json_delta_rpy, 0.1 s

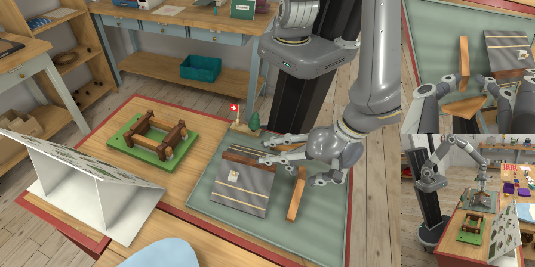R 425 437 106, 15 -17 -97, 53 -82 22, 30, tips 0 -28 176, 30 122 159, 0 26 178, -30 124 157. Camera 817 610 633, -32 -62 -71, -86 51 -5

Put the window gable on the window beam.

{"arm": {"position": {"x": -0.2, "y": 0.2, "z": -4.6}}}
